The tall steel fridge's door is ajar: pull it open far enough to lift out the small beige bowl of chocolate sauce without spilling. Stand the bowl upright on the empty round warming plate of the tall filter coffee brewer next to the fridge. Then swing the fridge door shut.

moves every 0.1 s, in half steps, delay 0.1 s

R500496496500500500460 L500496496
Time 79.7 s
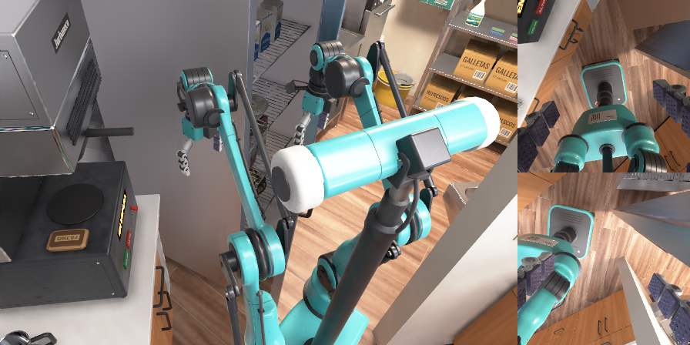C546 R548668452500600500561500579116e583648364 L472681437500600500561500579116e509652344

R506496499500500500460 L499496492
R516494502500500500460 L498494486
R540492511503498501500 L494490475
R565490520503498503463 L489484459
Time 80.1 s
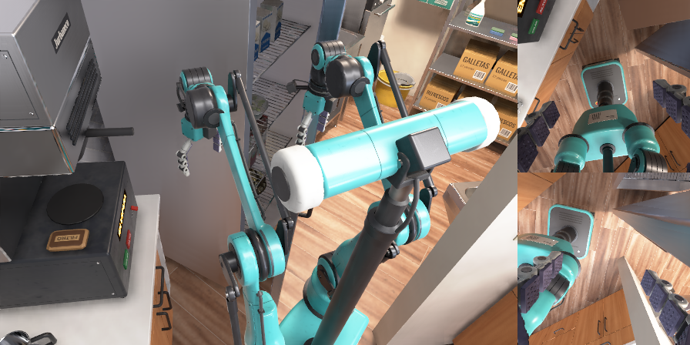C546 R549668453500600500561500579091e582648364 L472681436500600500561500579116e509652344

R589496530505496507500 L484476442
R604508541508496508500 L478472427
R601532553511496511500 L473468416
R586556565512498512500 L471468410
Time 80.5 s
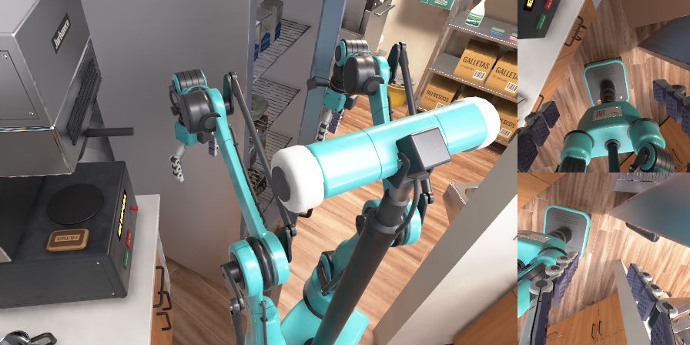C546 R564669458495600502559501581066e578648363 L469678427500600500561500579116e510650338

R563582571513500514500 L470466409
R543598575515502515500 L472466408
R528610571517502519500 L472466408
R521618565518502521500 L472466408
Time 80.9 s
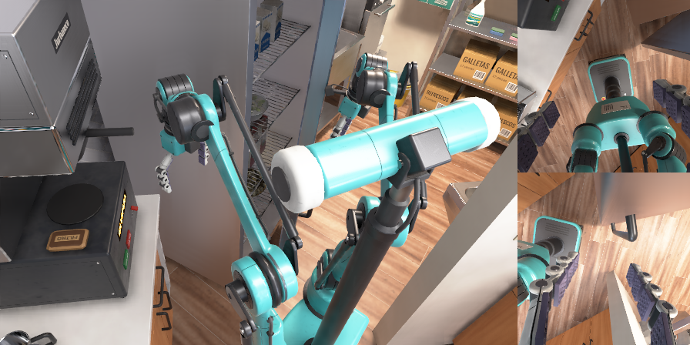C546 R574682471486599509559501581066e573648363 L464673412500600500561499579116e512648329

R515622557518502523500 L472466408
R508626551520502522500 L472466408
R501620543520502522500 L470466409
R493608535518502521500 L471466410
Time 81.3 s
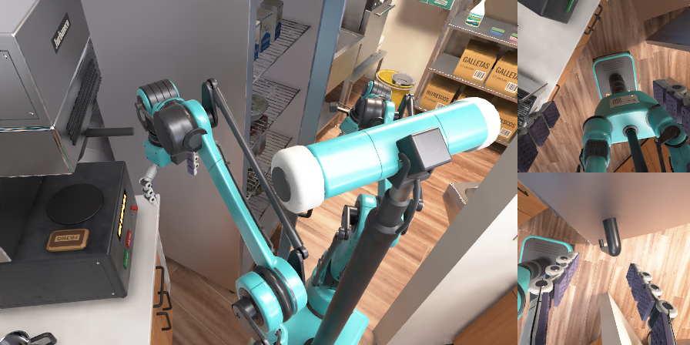C546 R576704481473594519560501580066e571648364 L459667397500600500561499579116e515646322

R486594528515502520500 L474470418
R483580522513502516500 L478474427
R485564515512502512500 L485480443
R489544509508502509500 L489484459
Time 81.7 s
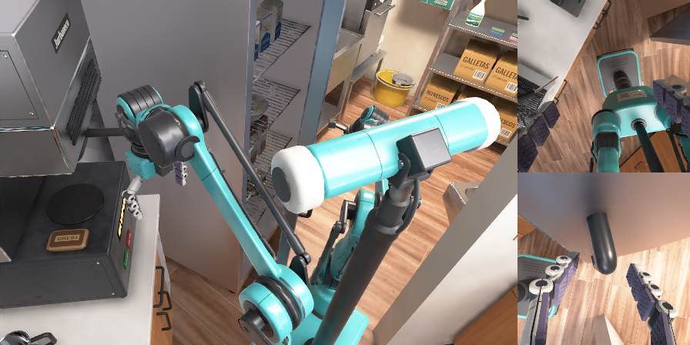C546 R574720486463589528560500580066e570648366 L454663384501600501561499579116e517646317

R493526505 L494490476
hold
L499496494
hold
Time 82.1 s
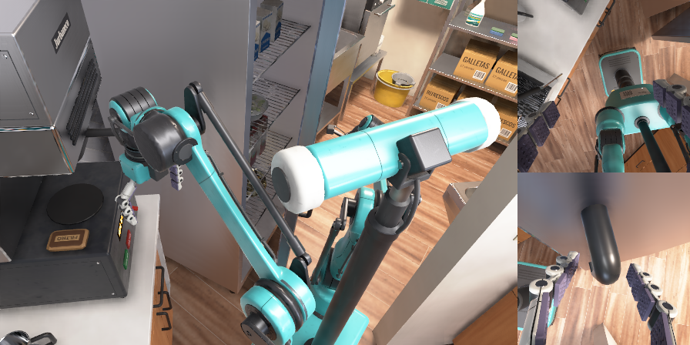C546 R573725488460587530561500579066e570647368 L453661381500600500561500579116e518646317

hold
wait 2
R502496495 L502496495
R502494495
hold
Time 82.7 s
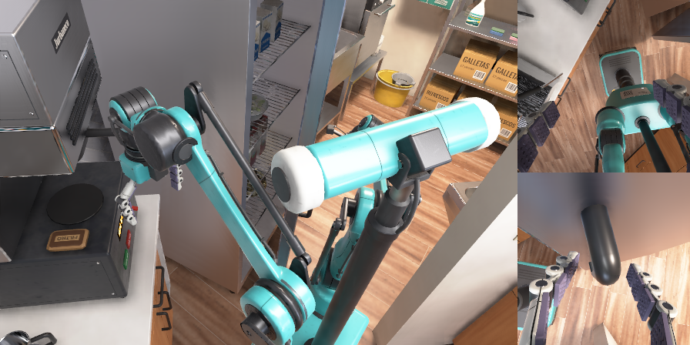C546 R573725487460587530561500579066e570647368 L453661380500600500561500579116e518646317

L502496495
hold
hold
R501496497500500500460
R501496497500500500460
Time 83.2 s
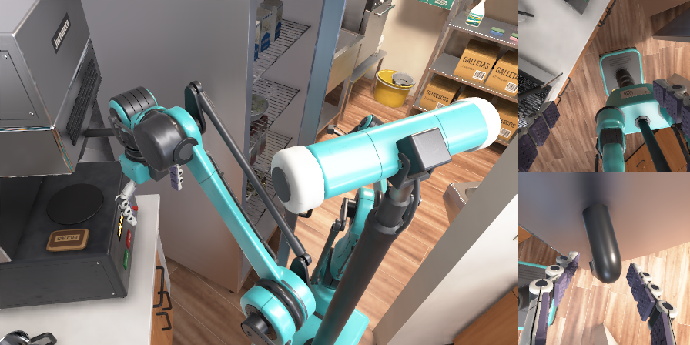C546 R573725487460587530561500579066e570648367 L453661380500600500561500579116e518646316

R501496497500500500460
R501498497500500500460
R501498497502500499481
hold
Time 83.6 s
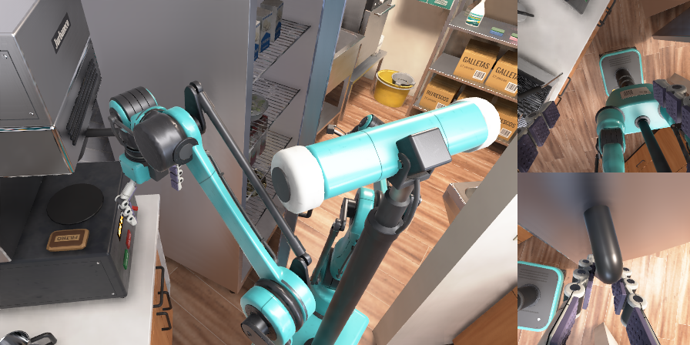C546 R573725487460587530561500579020e570648367 L453661380500600500561500579116e518646316

R506498498
R509498496
R520498491
R535498491500500500500
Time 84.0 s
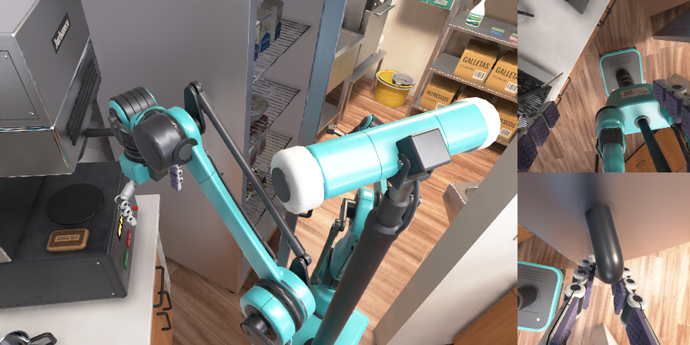C546 R573725487460587530561500580020e570648367 L453661380500600500561500579116e518646316

R554498490500500500500
R575498488
R593498489500500500500
R607498491500498500500
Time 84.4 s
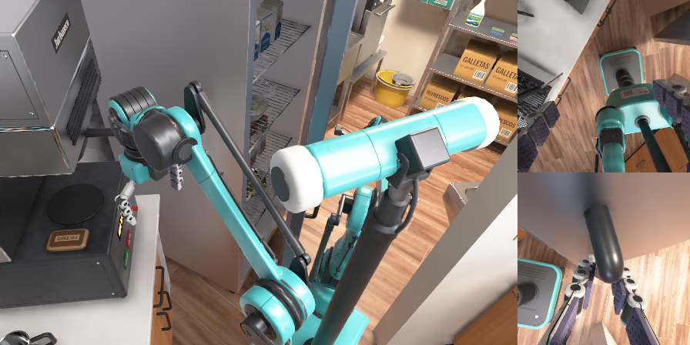C546 R580725486460586530560500580020e569647369 L453661380500600500561500579116e518646316

R617498494499496498500
R620498497501494497500
R620498501501494497500
R620498506502492499500
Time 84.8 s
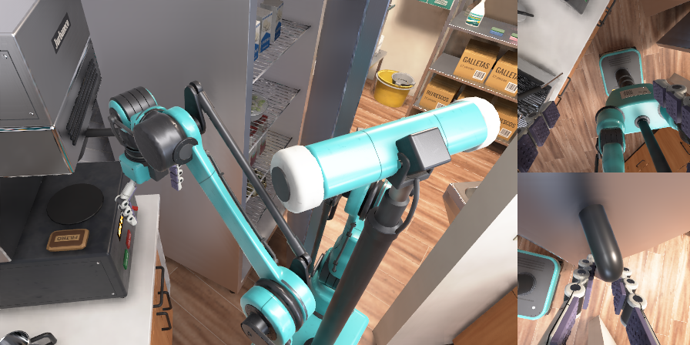C546 R598725485459586528557500582020e571646378 L453661380500600500561500579116e518646316

R619498510500490500500
R621498514500488500500
R621498518501486497500
R620498521501486497500
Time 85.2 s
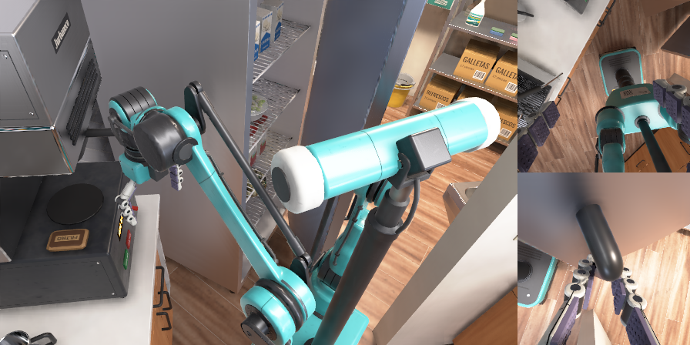C546 R618725486456586526552501586020e580646390 L453661380500600500561500579116e518646316

R617498524501484497500
R614498528502482499500
R606498529502482499500
R595498529502482499500
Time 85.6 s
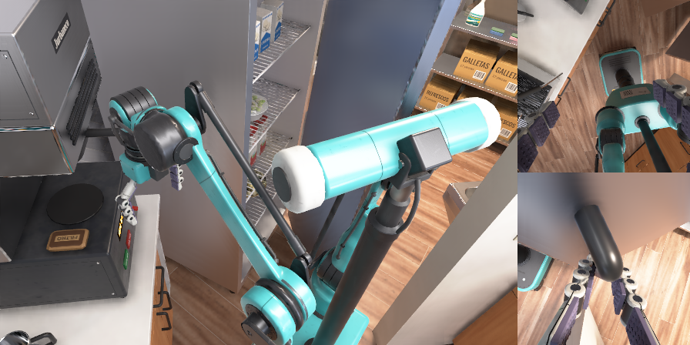C546 R638725490455587521543501590020e593650402 L453661380500600500561500579116e518646317

R580498525502484499500
R563498521502486499500
R546498515502490499500
R530498509502492499500
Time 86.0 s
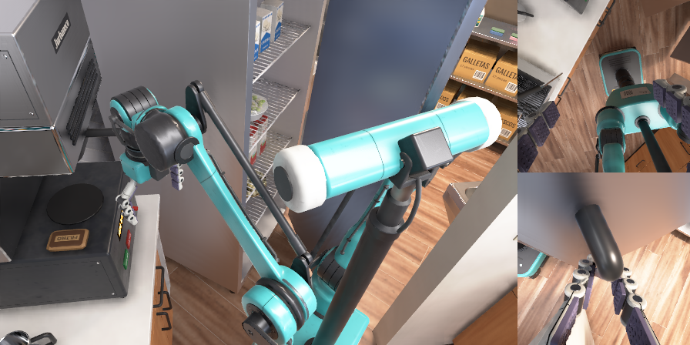C546 R653725495453586516533500594020e605656412 L453661380500600500561500579116e518646317

R518498506
hold
hold
hold
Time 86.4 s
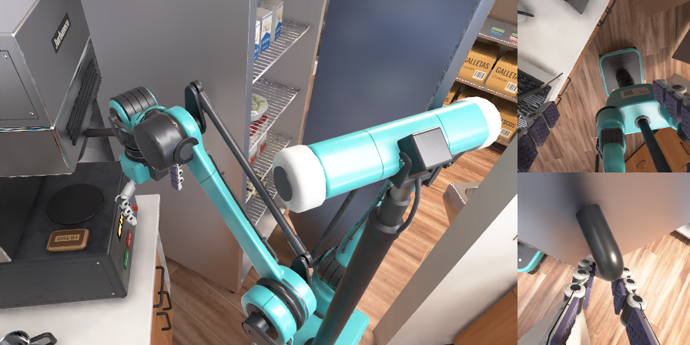C546 R657725496452586515530500595020e609659415 L453661380500600500561500579116e518646317

R501496497500498500540
R504496498500498500540
R512496497501498497540
R524498494499500494540
R543498488498500490540
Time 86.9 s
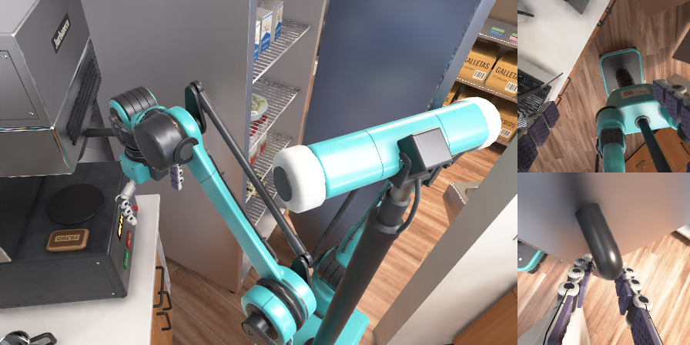C546 R658725496452587515529500596040e610659415 L453661380500600500561500579116e518646317

R557498485496500486540
R556498478496500486540
R543498469497500488518
R514500446
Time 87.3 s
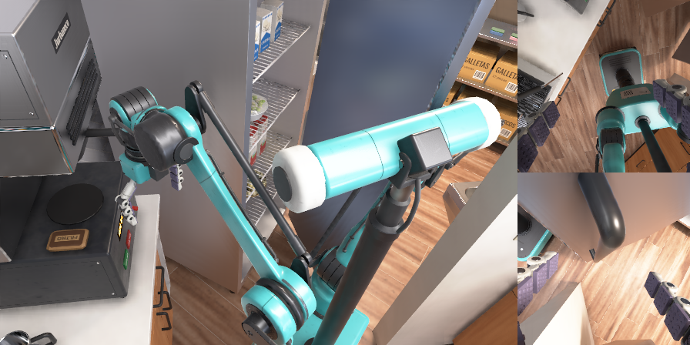C546 R666725495458590513529500596115e612661416 L453661380500600500561500579116e518646317

R489502422499500498500
R469504396501500502500
R457506379502502504500
R450506371501502506500
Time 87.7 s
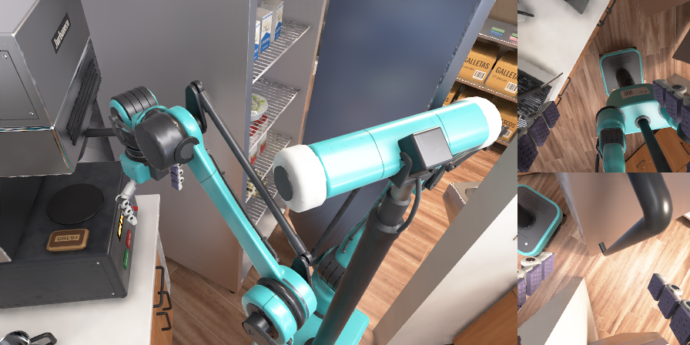C546 R666726484460591513530500596116e608656410 L453661380500600500561500579116e518646317

R442508373501500506500
R429508380501498508500
R416508388501498508500
R397506407500498511500
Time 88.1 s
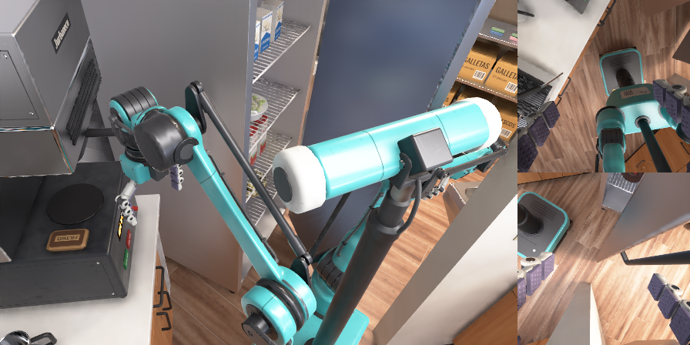C546 R657728463457589515530499595116e596649398 L453661380500600500561500579116e518646317

R382506426500496511500
R369508453501494513500
R364508477503494512500
R362506502503494512500
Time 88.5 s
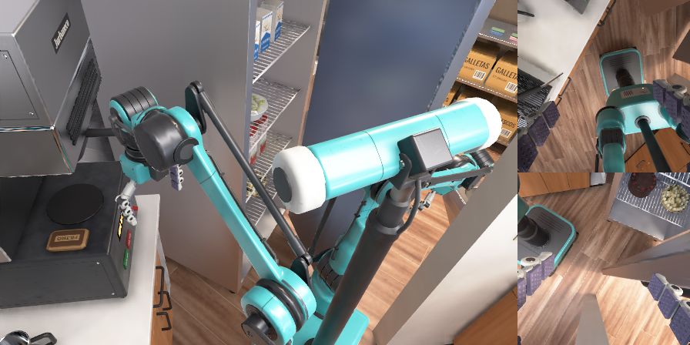C546 R638729450453587515529499596116e581646388 L453661380500600500561500579116e518646317

R363506521503496512500
R368506541501496513500
R372506557503496512500
R377504569503496512500
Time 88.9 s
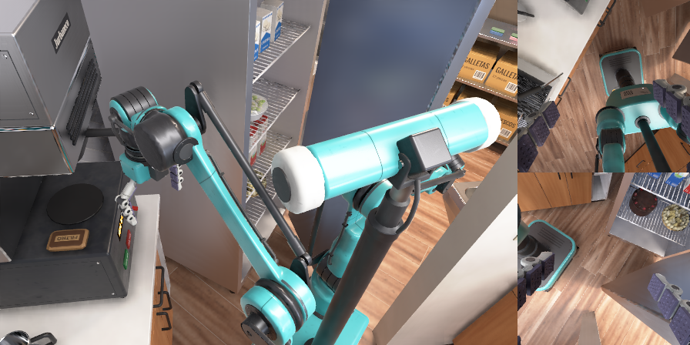C546 R615731453447584515527500596116e571646381 L453661380500600500561500579116e518646317

R383502578503498512500
R385502583504498514500
R389502586505500513500
R390504588505500511500
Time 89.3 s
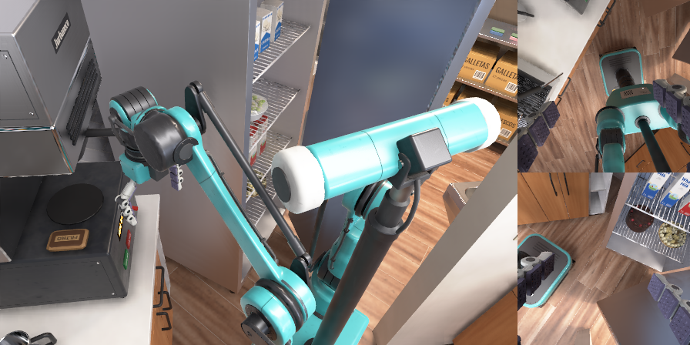C546 R596733465442581514525501597116e571646379 L453661380500600500561500579116e518646316

R390502588505500511500
R390502588505498511500
R387502587505498513500
R386502585504498514500
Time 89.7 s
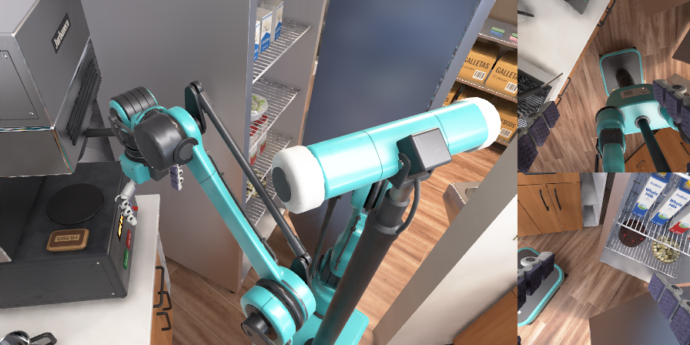C546 R577734480438577515524500597116e574646383 L453661380500600500561500579116e518646316

R385502583504498514500
R385502583504498514500
R385502583505498513500
R386502585505500513500
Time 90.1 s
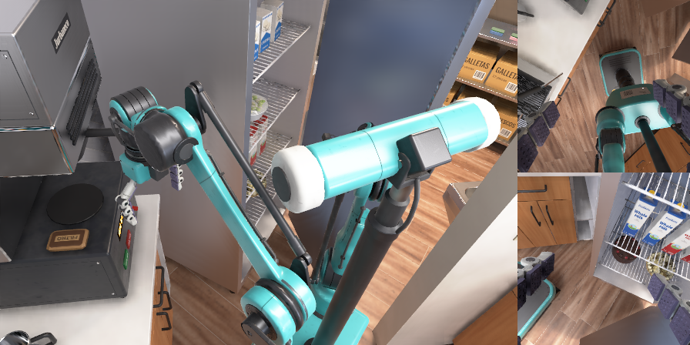C546 R559735495433573515522501598116e577646393 L453661380500600500561500579116e518646316

R386500585505500513500
R386500585504500514500
R386502585504498514500
R385502588504498514500
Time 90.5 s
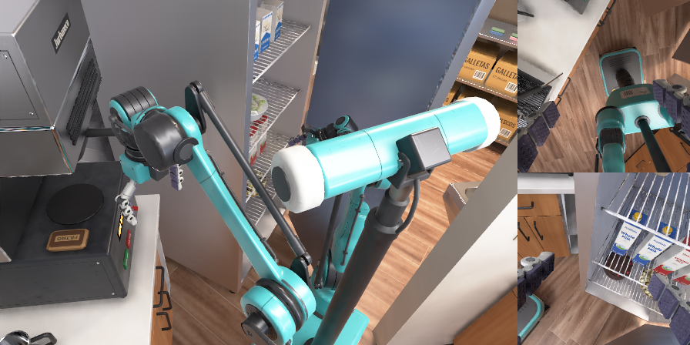C546 R540736509428568516521500598116e577648405 L453661380500600500561500579116e518646316

R385502588504498514500
R387500587504498514500
R387500587504498514500
R387500587504500514500
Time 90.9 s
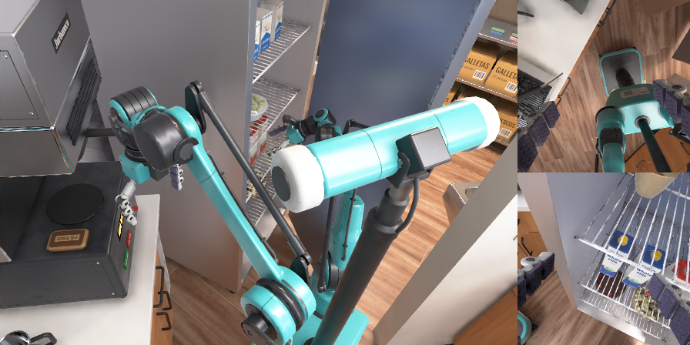C546 R522737524423562515520500598116e574653420 L453661380500600500561500579116e518646316

R387502587504500514500
R387502587504500514500
R388502584503498512500
R396500577503498512500
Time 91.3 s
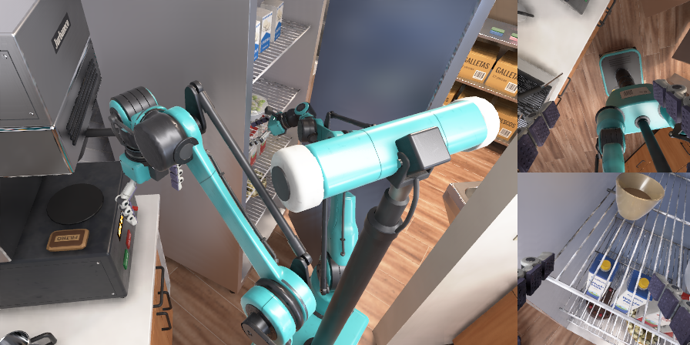C546 R503738539419556515519500598116e568661433 L453661380500600500561500579116e518646316

R409500567502500510500
R432498550504500509500
R453496533
R474496515
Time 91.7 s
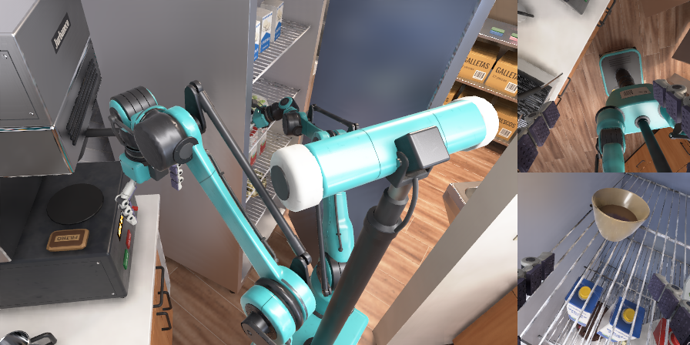C546 R488739551416552515518500598116e562670444 L453661380500600500561500579116e518646316

hold
hold
hold
R499496498
